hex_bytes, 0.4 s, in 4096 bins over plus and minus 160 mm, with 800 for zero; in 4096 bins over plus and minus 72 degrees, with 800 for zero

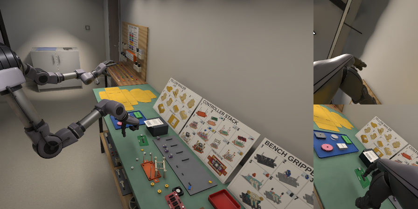R -113 624 883, 1 100 0, 67 -1 74, 39, tips 15 9 125, 24 83 125, 5 43 75, -11 40 67, -27 37 60. L -342 438 1495, 62 23 75, -34 94 0, 96, tips 15 12 123, 26 -105 124, 5 -106 125, -16 -106 122, -40 -102 103. Base. Camera 727, 3 44 90, 100 -7 0

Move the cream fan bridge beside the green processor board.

5047C17CC80A76E95B976800800800800800800800800800800800800800800800800800800800800800000800800800800800800800800800800800800800800800800800800
